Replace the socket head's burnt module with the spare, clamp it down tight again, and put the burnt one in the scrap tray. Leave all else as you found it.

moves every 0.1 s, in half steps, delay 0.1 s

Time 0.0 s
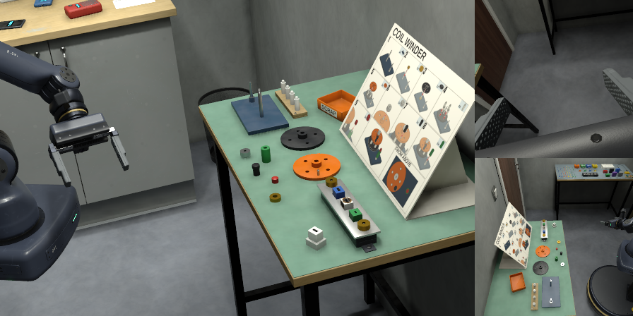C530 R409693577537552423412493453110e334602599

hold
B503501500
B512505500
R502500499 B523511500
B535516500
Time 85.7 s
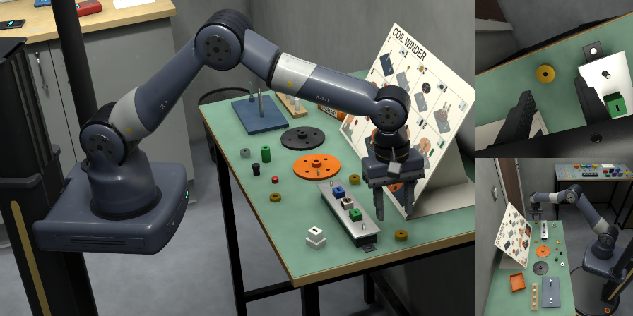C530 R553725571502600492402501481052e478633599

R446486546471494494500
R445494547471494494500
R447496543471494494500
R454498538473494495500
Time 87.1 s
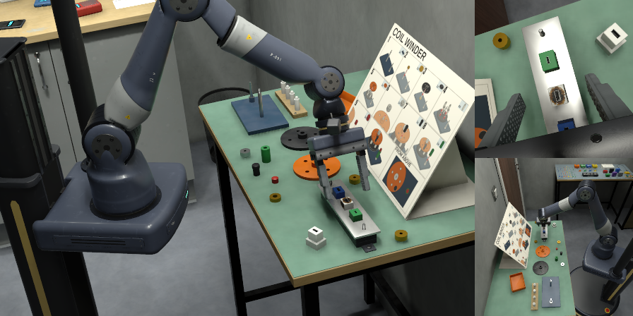C530 R533723587512588455404500474072e462616617

hold
hold
hold
R499512498500500500496
R498526496
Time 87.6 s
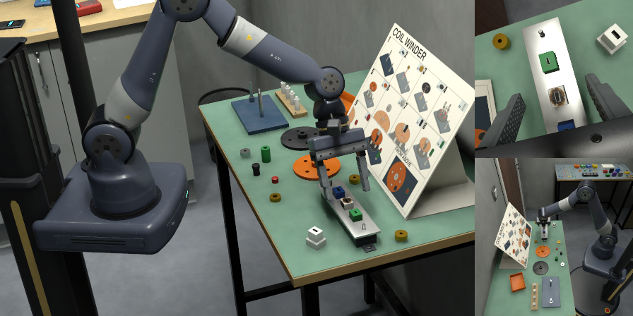C530 R533723587512588455404500474072e462617617

R496532497
R497530499
R498522501
R500512500
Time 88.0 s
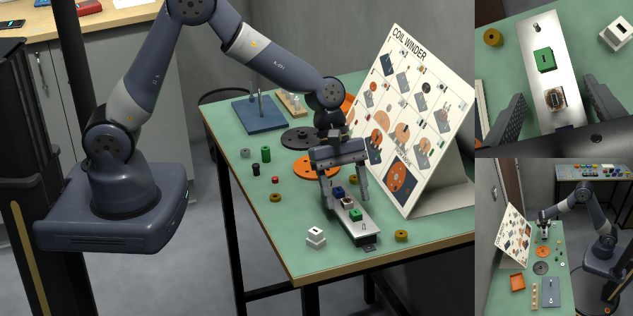C530 R533730586512588455403499474068e466619617

hold
hold
R497500499499500498460
R497500499499500498460
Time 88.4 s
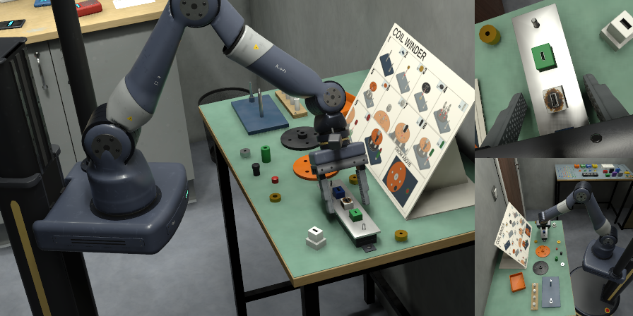C530 R533731587512588455404499474068e467620617

R497500499500500500460
R497498499500500500460
R497498499500500500490
R499498498500500500490
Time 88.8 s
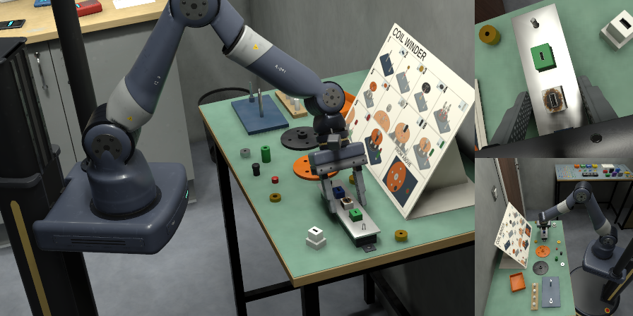C530 R533732586512588454404500474055e467620617

R499498498500500500490
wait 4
R498480501
R498462501
R498450501
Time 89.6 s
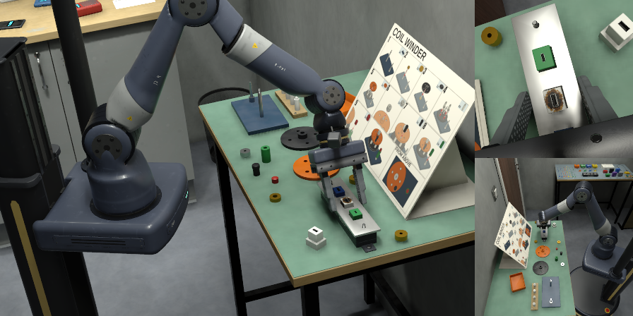C530 R533729586512588454404500474055e466619617

R496450500500502500500
R484460503500508500500
R470476508500516500500
R454490515500524500500
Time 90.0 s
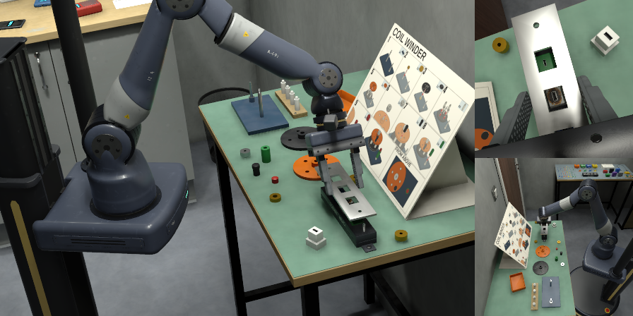C530 R532721587511588454403500476055e461615617

R442498521500532500500
R433504523500536500500
R432508524502536499500
R433512523502536499500
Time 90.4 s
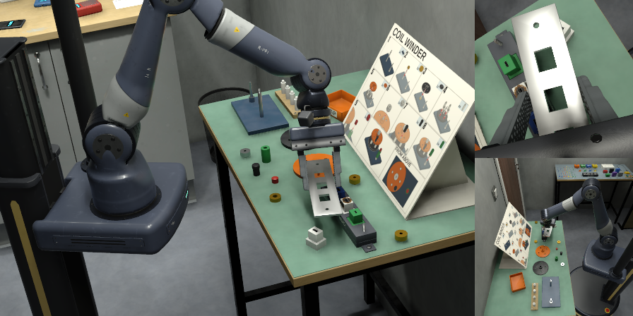C530 R520720591501588453400500498055e457613620

R441516520501534502500
R452526516501526502500
R468534511500516500500
R485540505500508500500
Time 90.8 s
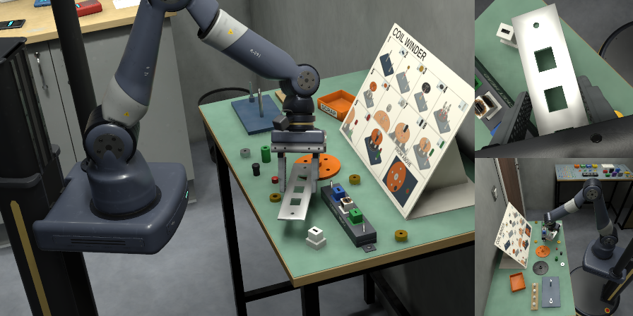C530 R508724595490588454402500522055e455612621

R494546501
R499548498
R500544500
R500530500
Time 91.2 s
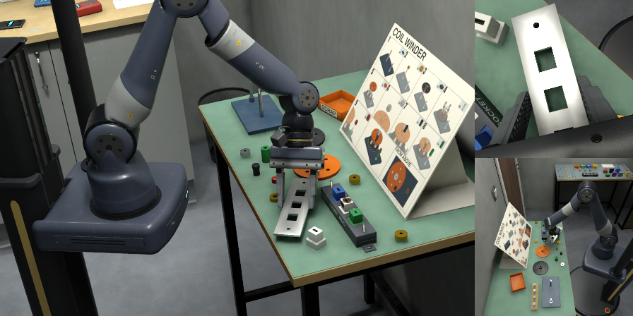C530 R506734596488588455403500526055e461616621

R497516499
R497506499
hold
hold
R499498498500500500500
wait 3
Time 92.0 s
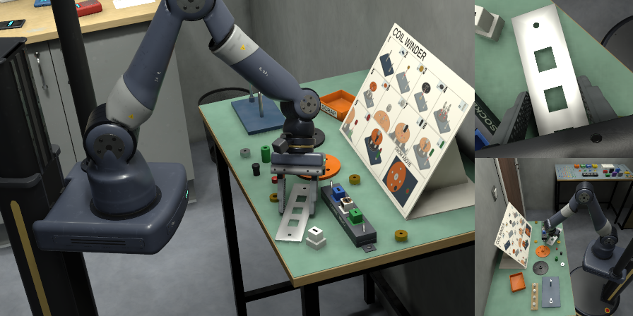C530 R506738596488588454403499525055e464618622

R498500501500500500513
hold
hold
hold
hold
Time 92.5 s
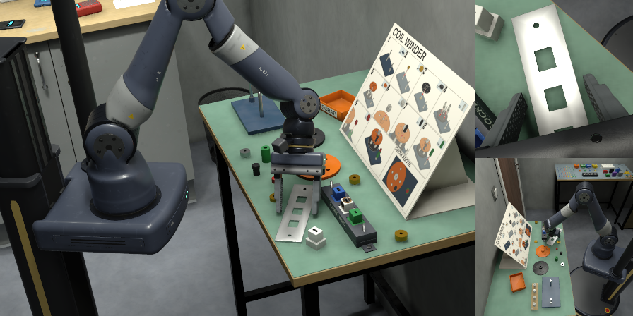C530 R506738596488588454403500525068e464618622

R499488498
R499472498
R503452496499498498500
R510434493497492499472
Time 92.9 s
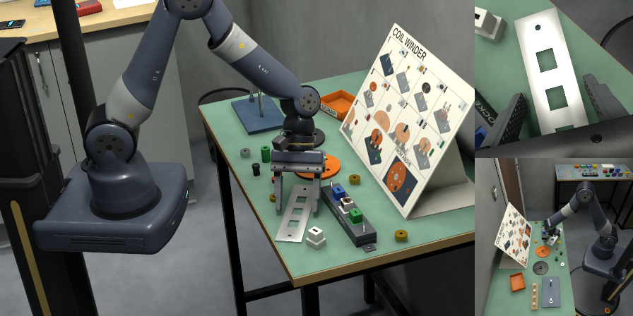C530 R506735596488588454403499525068e463617622

R523436489494486501500
R536454487490478503500
R548472484487472502500
R552482479486470502500
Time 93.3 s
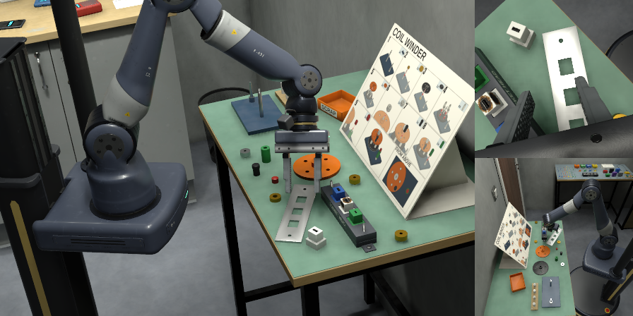C530 R511723594492586450401500515045e457613622

R558490479485466501500
R559496480486466498500
R556500482486468498500
R549502483488472497500
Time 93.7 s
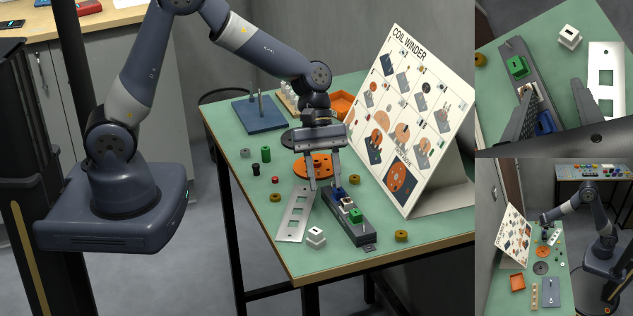C530 R522721591503581441400500494040e460615622

R536506487490478498500
R522510491495486498500
R511508495497492499500
hold
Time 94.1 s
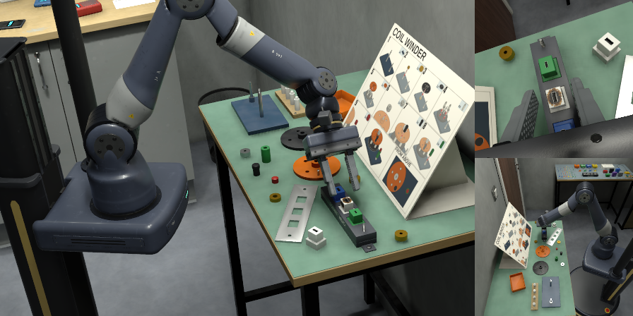C530 R532722588516576437403499475040e464618622

hold
R498510501501500497494
R496520502
R496526500
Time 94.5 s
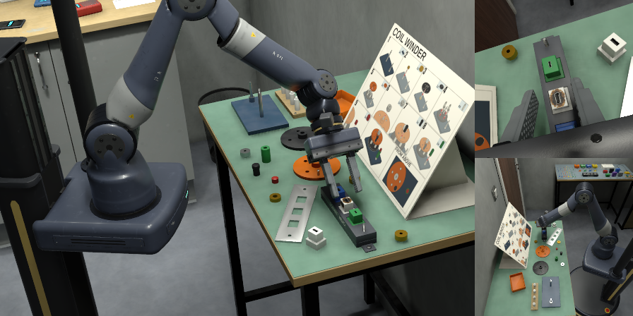C530 R533724587518575437404500473038e465618622

R497524499
R499518498
R499510498
hold
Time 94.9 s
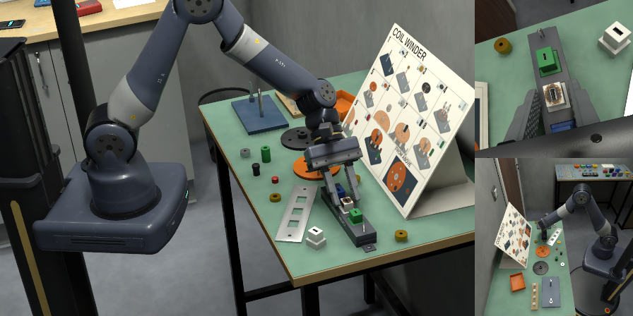C530 R533729587518575437404500473034e468621622

hold
R497498499500502500466
hold
R498498501500500500500
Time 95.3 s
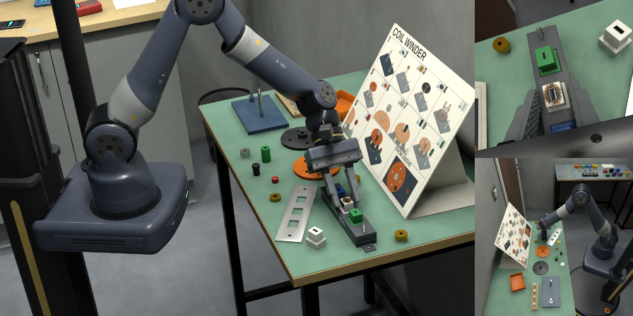C530 R533729587517575437403500474033e468621622

hold
hold
hold
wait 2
R499482498
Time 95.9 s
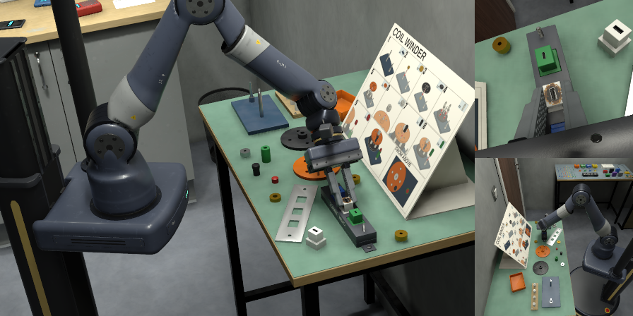C530 R533729587517575437403500474019e468621622

R499464498
R497452499
R496448502
R499448512500496500500
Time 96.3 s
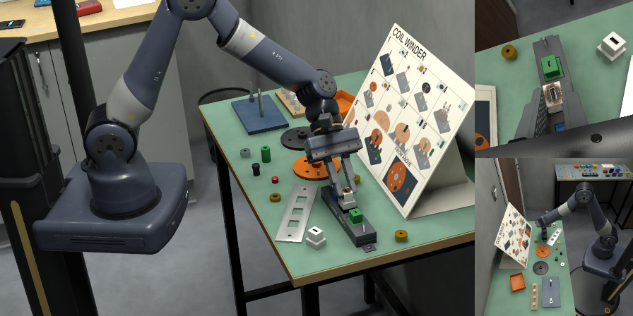C530 R533722587517575437404500474019e465618622

R501450524500490500500
R498456547500484500500
R498462570500476500500
R500472589500468500500
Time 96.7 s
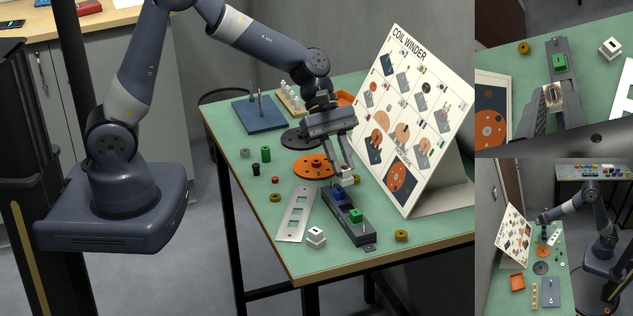C530 R533712595523575439406500465019e457613624

R500482598500464500500
R501492599500464500500
R500496602500464500500
R502498606500464500500
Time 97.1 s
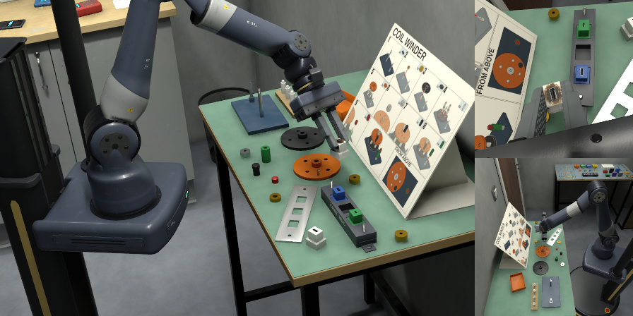C530 R533709616538575446419500442019e450610630

R502500606502464499500
R506500604502464499500
R507500607500464500500
R509500607501464502500
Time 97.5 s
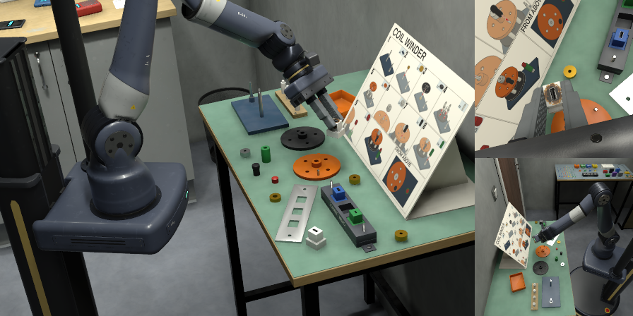C530 R534709637550575457435500424019e446609636

R512500608501462502500
R515498610502462499500
R515498610502464499500
R518498611502464499500
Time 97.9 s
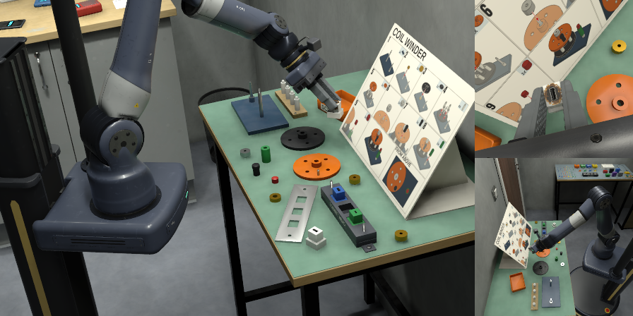C530 R537709664560575474461500408019e446611642

R520498610502462499500
R520500610500462500500
R519500609500464500500
R519506609502464499500
